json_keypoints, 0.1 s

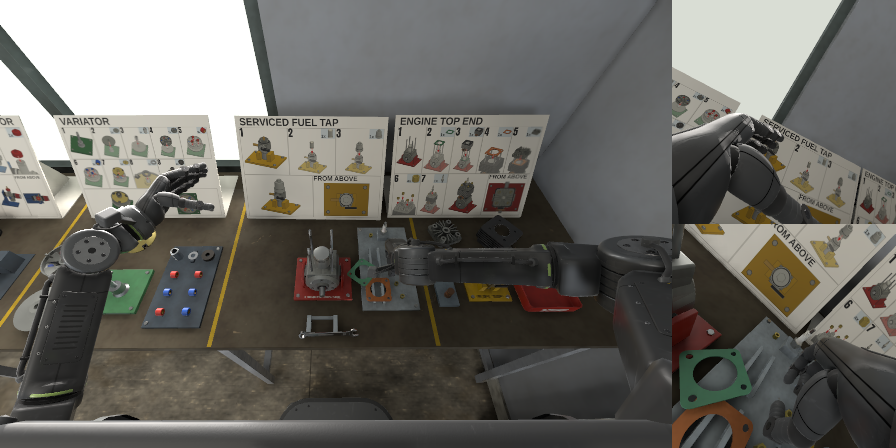R 467 -136 56, 0 0 -100, 100 0 0, 12, tips 14 22 91, 14 57 92, 5 36 62, -8 34 55, -18 33 50. L 504 255 299, 38 -90 -22, -92 -35 -17, 81, tips 13 10 103, 18 -89 104, 3 -89 105, -11 -90 102, -24 -88 86. Base. Head 0 53. Camera 127 0 675, 60 0 -80, 0 -100 0
{"right": {"points": [467.2, -136.6, 175.6, 451.3, -136.5, 55.6, 483.0, -136.3, 55.6], "thumb": [14.3, 22.3, 90.8], "index": [14.3, 56.9, 91.7], "middle": [5.2, 36.2, 62.2], "ring": [-8.0, 34.3, 54.9], "little": [-18.1, 33.0, 49.9]}, "left": {"points": [458.8, 362.9, 325.3, 457.7, 237.6, 290.2, 550.5, 272.4, 307.1], "thumb": [12.6, 10.3, 103.3], "index": [17.8, -89.0, 104.3], "middle": [3.3, -89.5, 105.3], "ring": [-10.6, -90.1, 102.1], "little": [-23.6, -87.9, 85.7]}, "base": [0.0, 0.0, 0.000], "head": [-0.001, 0.921]}

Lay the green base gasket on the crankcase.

{"right": {"points": [451.1, -122.3, 175.0, 435.3, -122.2, 55.0, 467.0, -122.1, 55.0], "thumb": [14.3, 22.4, 90.8], "middle": [5.2, 36.2, 62.3], "ring": [-8.0, 34.4, 54.2], "little": [-17.9, 33.6, 49.3]}, "left": {"points": [458.8, 362.7, 325.3, 457.6, 237.4, 290.2, 550.5, 272.2, 307.2]}, "base": [0.1, 0.1, 0.000]}
